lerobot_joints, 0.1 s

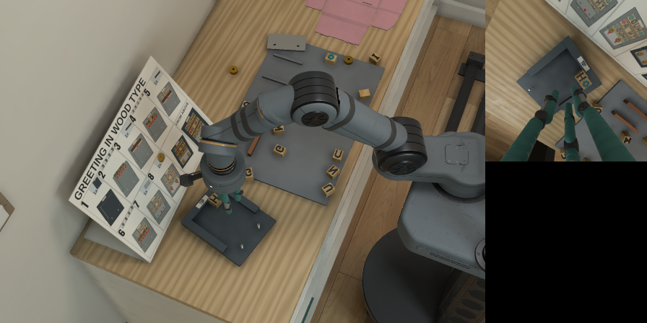R joints -18 -9 35 98 -14 54 112, 555 227 87, 0 1 -100, 99 -16 0, 32. Torso joints 724. Base. Camera 142 825 1644, 24 -40 -88, -91 -41 -6
{"j1.pos": -17.9, "j2.pos": -9.1, "j3.pos": 35.1, "j4.pos": 98.1, "j5.pos": -13.9, "j6.pos": 54.3, "j7.pos": 111.6, "grip.pos": 25, "t1.pos": 724.0, "forward.pos": 0.0, "left.pos": 0.0, "turn_left.pos": 0.0}

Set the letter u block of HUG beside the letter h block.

{"j1.pos": -15.1, "j2.pos": -12.1, "j3.pos": 31.6, "j4.pos": 101.4, "j5.pos": -14.4, "j6.pos": 55.1, "j7.pos": 95.2, "grip.pos": 34, "t1.pos": 723.9, "forward.pos": 0.0, "left.pos": 0.1, "turn_left.pos": 0.0}
